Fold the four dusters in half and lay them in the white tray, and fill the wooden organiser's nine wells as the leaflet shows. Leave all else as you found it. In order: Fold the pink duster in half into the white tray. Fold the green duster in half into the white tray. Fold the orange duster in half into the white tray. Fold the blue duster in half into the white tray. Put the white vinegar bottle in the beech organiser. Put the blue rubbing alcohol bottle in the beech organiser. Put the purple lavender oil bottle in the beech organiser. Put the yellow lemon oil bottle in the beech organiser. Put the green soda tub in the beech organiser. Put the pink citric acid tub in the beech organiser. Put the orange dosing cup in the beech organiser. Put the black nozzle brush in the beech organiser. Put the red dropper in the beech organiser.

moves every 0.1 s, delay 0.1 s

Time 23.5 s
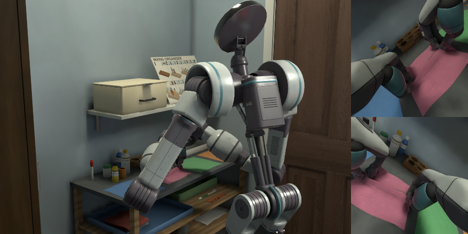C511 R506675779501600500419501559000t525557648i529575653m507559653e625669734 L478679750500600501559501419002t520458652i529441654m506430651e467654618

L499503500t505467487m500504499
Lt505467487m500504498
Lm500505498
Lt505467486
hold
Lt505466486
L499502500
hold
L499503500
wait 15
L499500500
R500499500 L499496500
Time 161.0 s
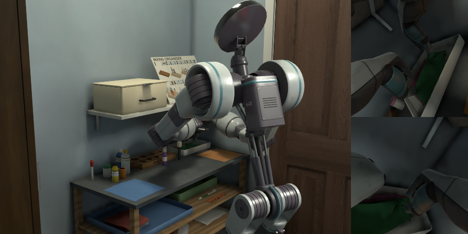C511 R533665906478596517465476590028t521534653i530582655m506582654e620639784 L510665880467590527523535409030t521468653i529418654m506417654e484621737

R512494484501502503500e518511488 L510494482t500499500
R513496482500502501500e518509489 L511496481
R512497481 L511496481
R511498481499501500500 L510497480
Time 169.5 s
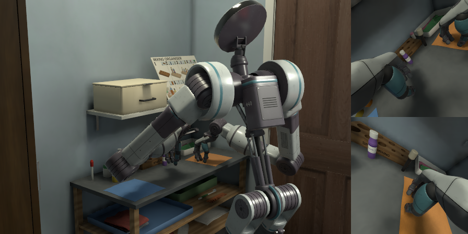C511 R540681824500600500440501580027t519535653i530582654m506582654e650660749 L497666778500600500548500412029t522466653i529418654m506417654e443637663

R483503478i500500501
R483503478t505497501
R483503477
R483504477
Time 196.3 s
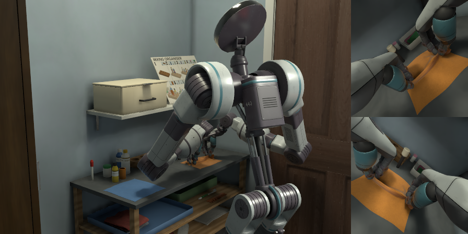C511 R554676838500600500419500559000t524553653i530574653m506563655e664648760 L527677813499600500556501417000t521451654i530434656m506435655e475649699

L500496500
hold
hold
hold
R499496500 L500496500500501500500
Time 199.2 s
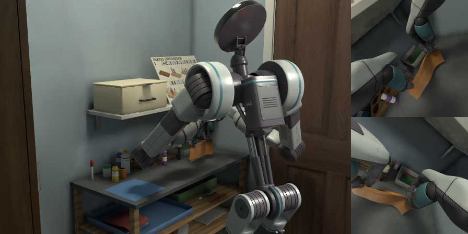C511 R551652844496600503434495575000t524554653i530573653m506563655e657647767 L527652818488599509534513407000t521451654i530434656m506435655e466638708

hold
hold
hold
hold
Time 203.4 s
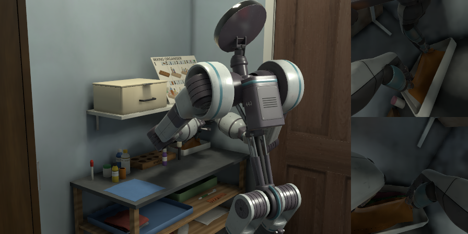C511 R537665905477596518467475591000t524554653i530573653m506563655e625642781 L512664879466590526519534408000t521451654i530434656m506435655e483623735

R489508510501497499500 L490509510500499498500
R489509510501497500500 L489509510500498498500
R490508511501497500500 L489509511499498498500
R490508511501497499500 L489509511499498498500
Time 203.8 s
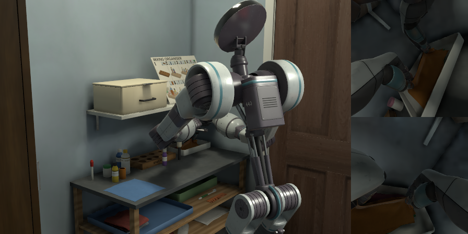C511 R532669909477596518463474589000t524554653i530573653m506563655e620639784 L508668883468591525522533408000t521451654i530434656m506435655e486622737

R489508510501497499500 L489509510500498498500
R489510509500497499500 L489510509500498498500
R490509508500497499500 L490509508499498498500e504494507
R494504506 L494505505e502494505
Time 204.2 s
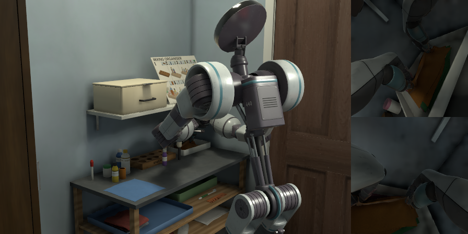C511 R527672913478596517459475587000t524554653i530574653m506563655e615635787 L503672887471593523526531409000t521451654i530434656m506435655e489620740

hold
L500500500
hold
hold
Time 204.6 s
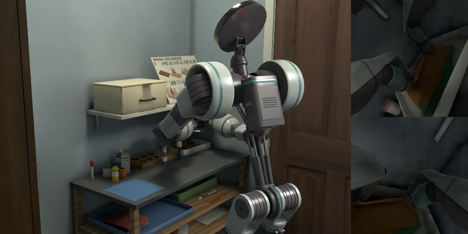C511 R527673914478596517458475587000t524554653i530573653m506563655e613633789 L502673888471593523527531409000t521451654i530434656m506435655e490619741

hold
hold
R500500500
L500500500
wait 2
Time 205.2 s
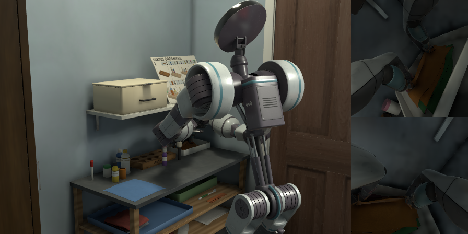C511 R527673914478596518458475587000t524554653i530573653m506563655e613633789 L502673888471593523527531409000t521451654i530434656m506435655e490619741

R499501500t499509496i499497499m500495497 L500501500t502484495i499511496m500504498
R499502501t498499499i499501500m500504499 L501502499t501495497i499501498m500496499
R499503501t497487500i500504501m500513500 L502502499t501508498i499488500m500488499
R499502501t497483501i500505501m500514500 L502501499t501512499i499487500m500487500
R499502500m500512500 Lt501513500i500488499m500490500
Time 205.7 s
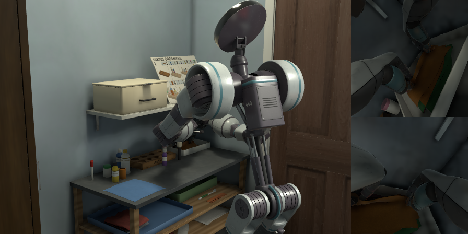C511 R526674915478596518458475587007t522547652i530576654m506571655e613633789 L503674888471593523527531409006t521454653i530428655m506428654e490619741

Lt500507500i500495499
Rm500502500 Lt500503500i500499499
hold
Lt500502501
hold
Lt500498500i500501500
Lt500494499i500503500m500502500
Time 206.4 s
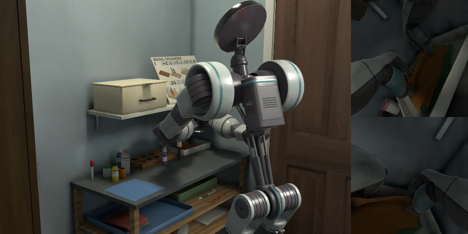C511 R526674915478596518458475587022t521537653i530579654m506579654e613633789 L503674888471593523527531409023t522464653i530421654m506421654e490619741

Lt500493498i500504499
hold
Lt500499500i500501500m500501500
Lt500502501i500499501
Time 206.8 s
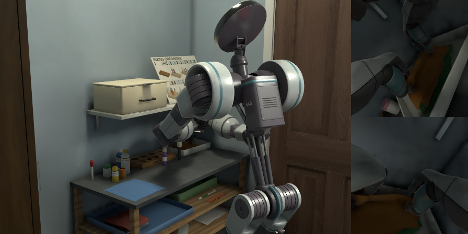C511 R526674915478596518458475587022t521537653i530579654m506579654e613633789 L503674888471593523527531409013t522457652i530424653m506422654e490619741

Lt500503501
R502494499 L500496499501500500500
R504486497499501500500 L500488499501500501500
R506483495499502500500 L502485497501500502500
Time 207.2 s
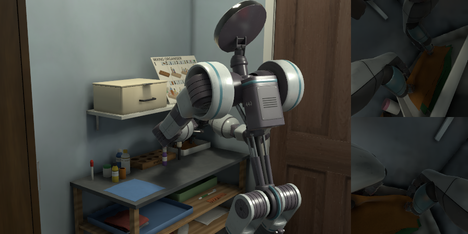C511 R526673914478596517458475587022t521537653i530579654m506579654e613633788 L503673888471593523527531409016t522459653i530423654m506423654e490619741

R507486493500502501500 L505486495502501502500t500504501i500498500m500498500
R508490492500502501500 L507491492501501502500
R508491492500502501500 L507491491501501502500i500498500
R508491491500503502500 L509490490502501503500t500501500
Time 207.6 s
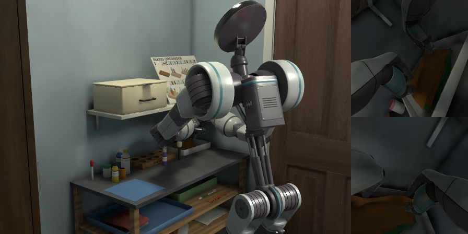C511 R529667911478596518461475588022t521537653i530579654m506579654e617635787 L505667885468591525525534409021t521463653i530422654m506421654e487620739

R511493487500503502500 L510493486502500503500
R513493484501503502500 L512493484502500503500e492506492
R514491484501503502500 L513492483503500504500e492506492
R510495488500503502500 L510494487502500503500
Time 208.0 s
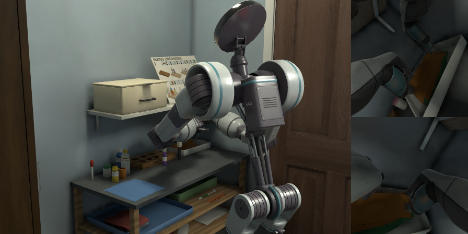C511 R534664906476595520466472590022t521537653i530579654m506579654e622640783 L509663880464589529522538410022t521463653i530421654m506421654e484623736

R504498494
L500499500
hold
L500501500500500500500
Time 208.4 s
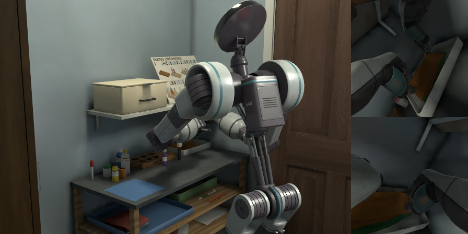C511 R536662903475595520468472591022t521537653i530579654m506579654e625643780 L511662877463588530522540411022t521463653i530421654m506421654e483624734

R500500500
R502499497t500498500i500502500m500502500 L502499497t500502500i500498500m500498500
R508498487500501500500t500496500i500505500m500505500 L507497487t500504500i500495500m500495500
R514497477499502500500t500496500m500504500 L513496477499500499500t500504500
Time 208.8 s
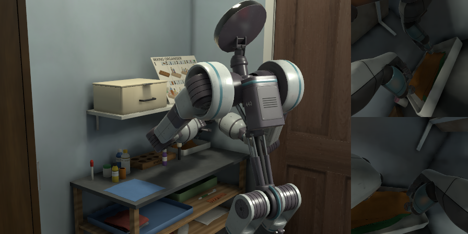C511 R537662901475595520468472591026t521535653i530581654m506582654e627644778 L512662875463588530522540411026t521465653i530419654m506419654e482625733

R517497472499502500500 L516495471e492509487
R517495471498501499500 L516495469499500499500e491508487
R516496468497500496500 L514496465497499496500e490509485
R514498465496498494500 L511497462494499494500e489511483
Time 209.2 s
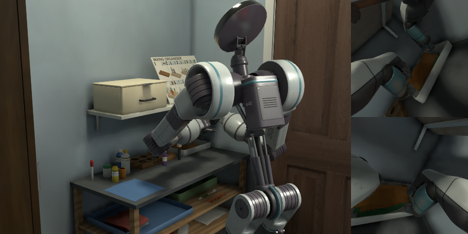C511 R544660891476595519470474592031t521532653i530584655m506584654e633648773 L519660864465589529522538410031t521468653i530416654m506416654e479628728

R513497463496496494500 L509496460493499493500e489511482
R512497463496495494500 L509497459494498492500e489510482
R507499463496493494500 L505499459494497492500
R502502464496491493500 L499501461493497492500
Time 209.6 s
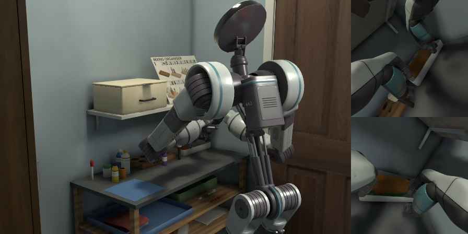C511 R549659875484598514463481591031t521532653i530584654m506584654e642650768 L523659847474594522528529408031t521468653i530416654m506416654e474633721

R499504463496489493500 L496503461493497492500
R498503464496488494500 L495503461494497492500
R499502463496488494500 L496502461494497492500e488509478
R497502463496489494500 L495502461494496493500e487507478
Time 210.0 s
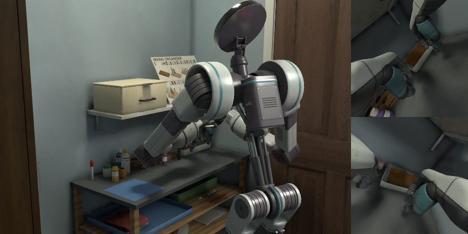C511 R549661859491599508448489585031t521532653i530584655m506584654e649650766 L522660830484598513534518408031t521468653i530416654m506416654e470638711

R489502464497491496500 L488502463495496495500
R480501466498492498500 L480501465497497497500
R476502466498493498500 L476501465498497498500
R475501466498493498500 L475501465498497498500e479501469
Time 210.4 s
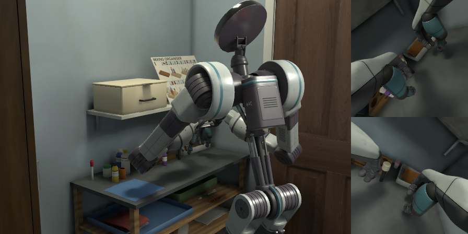C511 R544661844495600504437494578031t521532653i530584655m506584654e652650764 L517661814490599508539511409031t521468653i530416654m506416654e463641700

R476501465499493499500 L476502466498497498500e479499469
R477501466499493499500 L477501466498497498500e480498468
R477502466498493499500 L478501466498497499500e481498467
R477501466498493498500 L476500466498497499500e481496466
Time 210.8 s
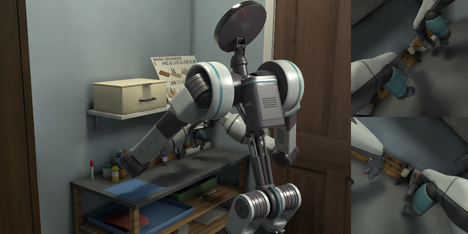C511 R534662829497600502430496571031t521532653i530584655m506584654e648653762 L507661799493600506543508410031t521468653i530416654m506416654e455641686

R476501466499493498500 L476502466498497498500e481495465
R476501466499493499500 L476501466498497498500
R476501466499493499500 L477501466
R479500469499494499500 L479501469499498499500
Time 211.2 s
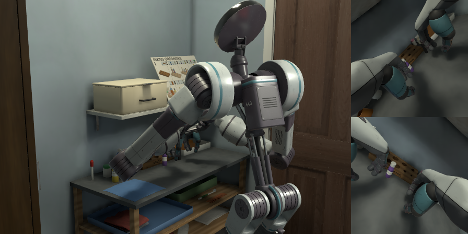C511 R525662815499600501423499563031t521532653i530584655m506584654e642655761 L497662785495600504547506412031t521468653i530416654m506416654e447639670

R487500481 L487501481499498499500
hold
hold
L501500502
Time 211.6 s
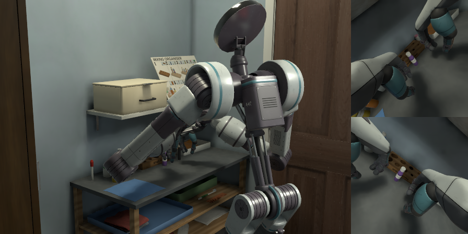C511 R520662808500600500420500560031t521532653i530584655m506584654e638656760 L493662778496600503549505413031t521468653i530416654m506416654e443637661

hold
R500500499
L500499499
hold
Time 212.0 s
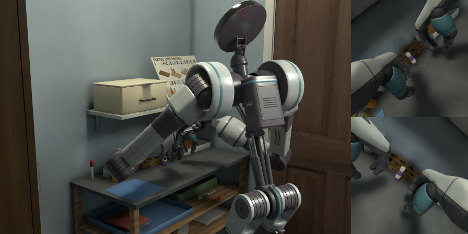C511 R520662808500600500420500560031t521532653i530584655m506584654e638656760 L493662778496600503549504413031t521468653i530416654m506416654e443637661

hold
hold
hold
R488501485500499500500 L488500485500499500500
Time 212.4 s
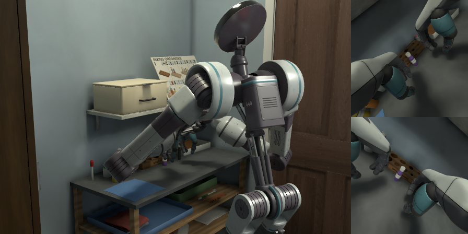C511 R520662808500600500420500560031t521532653i530584655m506584654e638656760 L493662778496600503549504413031t521468653i530416654m506416654e443637661

R477502470500498500500 L478501470500498499500e482485464
R471501461500497499500 L472502462500497499500e479479455
R471501461500497499500 L472502461500497499500
R472501463500498500500 L473501463499497499500
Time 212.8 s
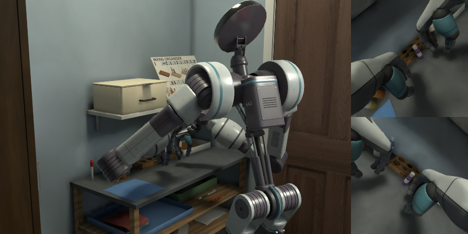C511 R511663796500600500418500558031t521532653i530584655m506584654e633659757 L484662766497600503552504414031t521468653i530416654m506416654e437632649

R474503463500498500500 L474502464
R474502463500497500500 L473501465499497500500
R473501463500497500500e477505491 L473502464e484463457
R472502463500498500500e476505490 L473502463499497499500
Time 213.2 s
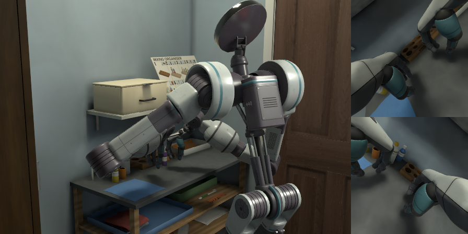C511 R500664780500600500416500555031t521532653i530584654m506584654e623662752 L473663751497600502555503416031t521468653i530416654m506416654e431621629

R472501463500498500500e479499500 L473501463500497499500
R472502463500497500500e482494511 L473502464499497499500
R473501464e483489519 L473501464499497499500
R473503464499498500500e480493510 L474502464499497499500
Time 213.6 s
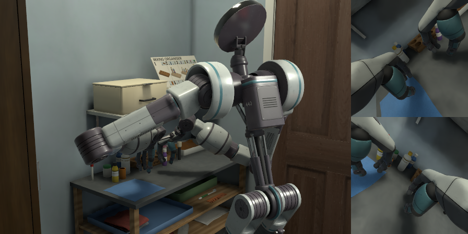C511 R488664764501600501415500552031t521532653i530584655m506584654e613661752 L461663735498600501558502419031t521468653i530416654m506416654e425602612

R473502464499497501500e475499496 L473502464
R473505463499497500500e474504486 L473504464500497500500
R474506463e474504484 L474506464500497499500
R474506464500498500500 L475507465499497499500
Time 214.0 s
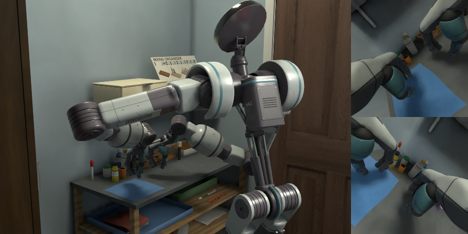C511 R477666749501600500413501549031t521532653i530584655m506584654e603660752 L450665720499600501561502421031t521468653i530416654m506416654e421576599

R474508464499497500500 L475508465499497499500
R473507464499497500500 L475507466499496500500
R475507466500498500500 L476506467499497500500
R484505479 L485504479500498499500
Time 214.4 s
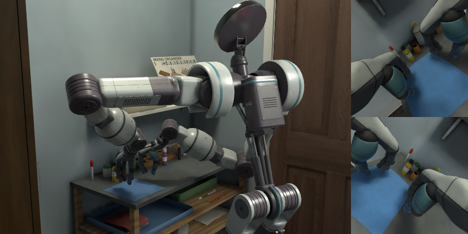C511 R466669734501600499411502546031t521532653i530584654m506584654e592661745 L440668705499600500565500424031t521468653i530416654m506416654e421551596

R495501492 L494502492
R500500500
hold
hold
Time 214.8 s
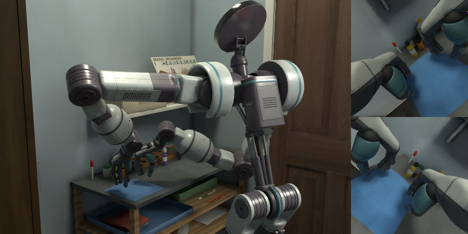C511 R463670730501600500411501546031t521532653i530584654m506584654e588662741 L437669701500600500566500425031t521468653i530416654m506416654e421543596

hold
R500500499
hold
hold
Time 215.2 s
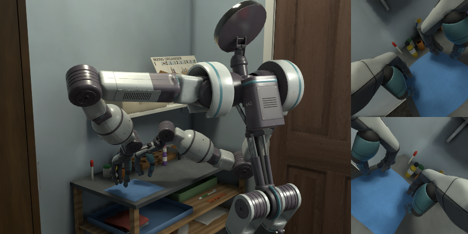C511 R463670730501600499411501546031t521532653i530584655m506584654e588662741 L437669701500600500566500425031t521468653i530416654m506416654e421543596

hold
R499508499 L499507499
R498516499 L498515499
R497521498 L498519499
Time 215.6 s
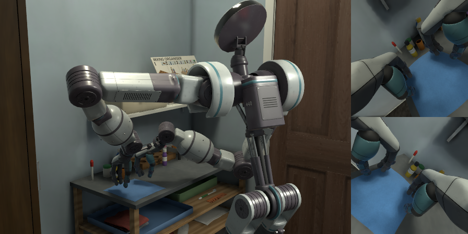C511 R463672730501600499411501546031t521532653i530584655m506584654e588662741 L437671701500600500566500425031t521468653i530416654m506416654e421544596

R497518499 L497516499
R498511499 L498510499
hold
R500500500
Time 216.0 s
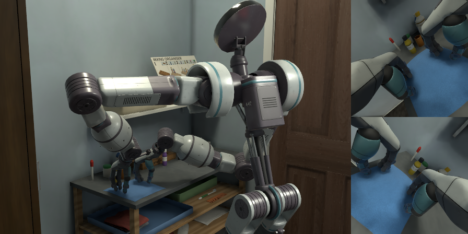C511 R462678729501600499411501546031t521532653i530584654m506584654e590663739 L436676701500600500566500425031t521468653i530416654m506416654e421550596

hold
hold
hold
R500504500e502499504 L500504500
R500508500e503500503 L500508500
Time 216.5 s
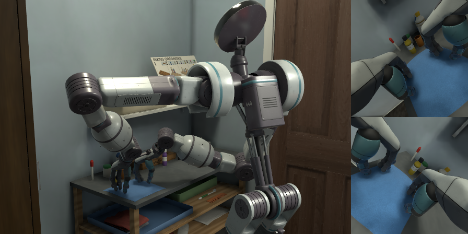C511 R462678729501600499411501546031t521532653i530584654m506584654e590663739 L436676701500600500566500425031t521468653i530416654m506416654e421550596

L500507500
hold
R500500500500499500500
hold
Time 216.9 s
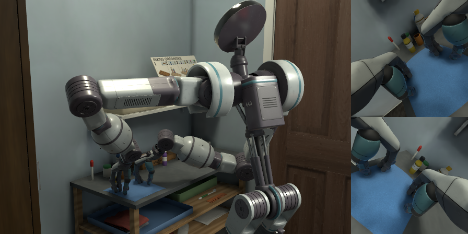C511 R462680729501600499411501546031t521532653i530584654m506584654e591663740 L436678701500600500566500425031t521468653i530416654m506416654e421553596

hold
hold
R500502500 L500501500
R500503500 L500502500
R501504500 L500503500
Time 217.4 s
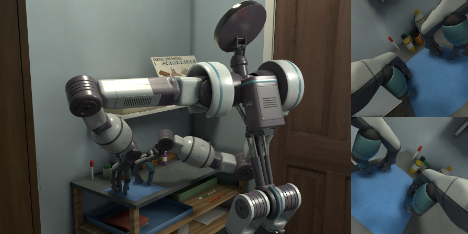C511 R462680729501600499411501545031t521532653i530584654m506584654e591663740 L436679701500600500566500425031t521468653i530416654m506416654e421553596

R501505500 L500503500
L500504500
Rt501500500
hold
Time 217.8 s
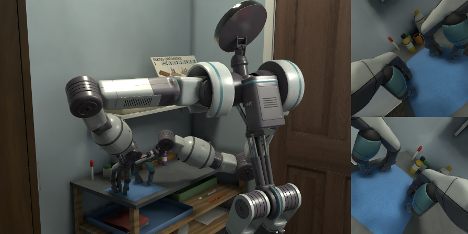C511 R462680729500600499411500545031t521533653i530584654m506584654e592663740 L436679701500600500566500425031t521468653i529417654m506416654e421553596

R500504500 L500503500m500500501
Rt501499500 Li501500501
Ri500499500
Ri500499501
hold
Rt501501500i500499500m500498500 Lt500498500i500502500m500502500
R501504500500500500500t500505500i500496500m500495500 L501503499500500500500t500495500i500506500m500505500
Ri500493500 Lt500495500m500505500
Rt499504500m500495500 Lt500495500i500502500m500506500
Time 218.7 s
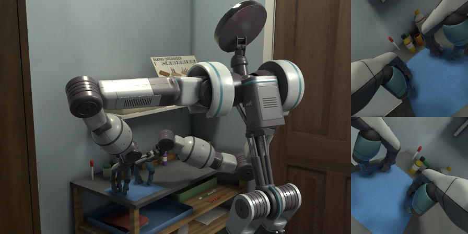C511 R462680729499600500411500545029t522533653i530583655m506581654e592663740 L436679701499600501566501425027t521466653i530418655m506419655e421553596

Rt500504500i500499499m500495500 L501503499t500495500i500501499m500505500
R501504500500500499500t500504500m500495500 Lt500495500m500506500
Rt500504500m500495500 Lt500495500m500506500
Rt500504500m500495500 L500503500500500500500t500495500m500506500
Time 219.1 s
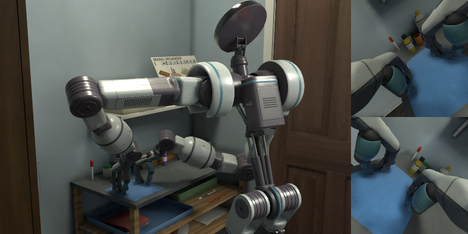C511 R462680729499600500411499545018t522539653i530582655m506574655e592663740 L436679701500600501566501425017t521460654i530419655m506427655e421553596

Rt500504500m500495500 Lt500494500m500506500
Rt500504500m500495500 Lt500498499m500506499
Rt500505500m500495500 L499503500m500506499
R499504501t500506500m500495500 Lm500506499
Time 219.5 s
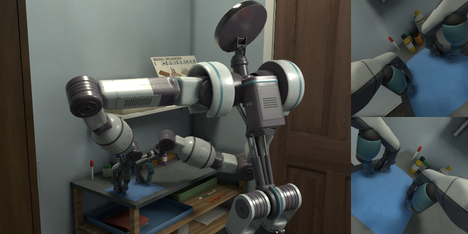C511 R462680729500600499411500545014t522541654i530581655m506569655e592663740 L437679701500600501566501425012t521458654i530420655m506433655e421553596

R499504501501500501500t500507499m500495500 Lm500502500
Rt500509499m500495500 L499502501500500501500t501495499i500502500m500499500
Rt500510499 Lt501491498i500505499m500499499
R499504501 L499503501t501490498m500501499
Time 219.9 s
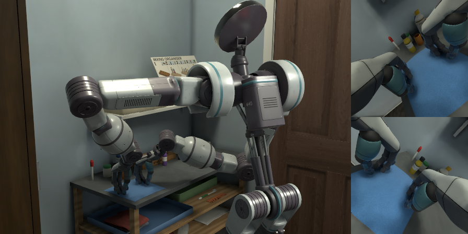C511 R462680729499600500411499545009t522542655i530581655m506562655e592663740 L436679701499600501566501425009t521458653i530420655m506437654e421554596

Rt500512498 L499503500501500500500i500504499
Rt500508498i500499500m500499500
R499503501t501511497i500496500m500498499 L500503499i500502500m500501500
Rt501512496i500494499m500497498 Lt500498500
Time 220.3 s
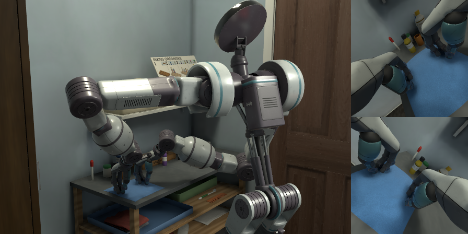C511 R462680729499600500411499545003t521548655i530581655m506561655e592663740 L436679701498600502566502425000t522449651i530424654m506438653e421554596

R499503501 Li500503500m500501500
Rt500509497 Li500503499m500502500
R500503500 Lt500498499i500503499
Rt500506498 Li500504499
